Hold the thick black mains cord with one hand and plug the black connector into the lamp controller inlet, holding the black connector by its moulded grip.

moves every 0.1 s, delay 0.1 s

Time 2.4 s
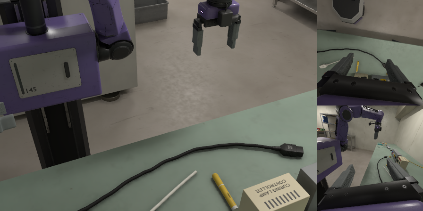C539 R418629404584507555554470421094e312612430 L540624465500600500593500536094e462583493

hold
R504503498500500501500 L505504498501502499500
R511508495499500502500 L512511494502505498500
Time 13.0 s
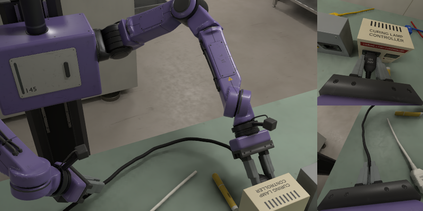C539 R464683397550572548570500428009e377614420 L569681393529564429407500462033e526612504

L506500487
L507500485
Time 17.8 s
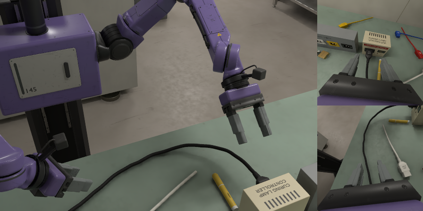C539 R457667388550572548569500428042e372611421 L562656410529564429408500461062e520600526

hold
hold
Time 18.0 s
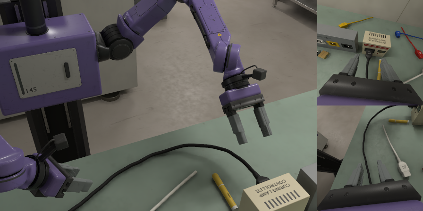C539 R457667388550572548569500428042e372611421 L562656410529564429408500461062e520600526

hold
R500500501
R499499502
R498498503
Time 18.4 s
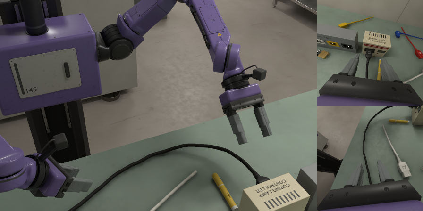C539 R457667388550572548569500428042e372610421 L562656409529564429408500461062e520600526

hold
hold
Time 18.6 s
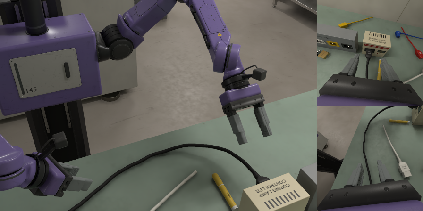C539 R456666389550572548569500428042e371610421 L562656410529564429408500461062e520600526

hold
hold
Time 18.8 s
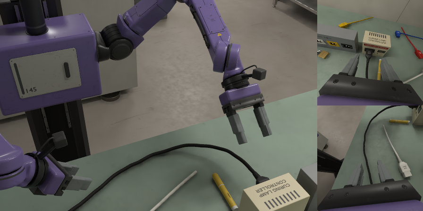C539 R456666389550572548569500428042e371610421 L562656410529564429408500461062e520600526

hold
hold
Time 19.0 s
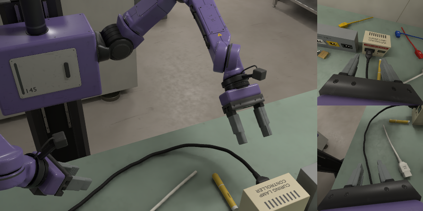C539 R456666389550572548569500428042e371610421 L562656409529564429408500461062e520600526

hold
hold
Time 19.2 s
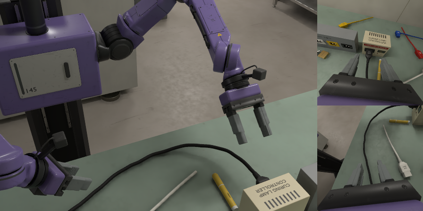C539 R456666389550572548569500428042e371610421 L562656410529564429408500461062e520600526

hold
hold
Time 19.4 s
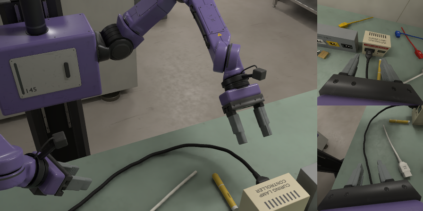C539 R456667389550572548569500428042e371610421 L562656409529564429408500461062e520600526

done
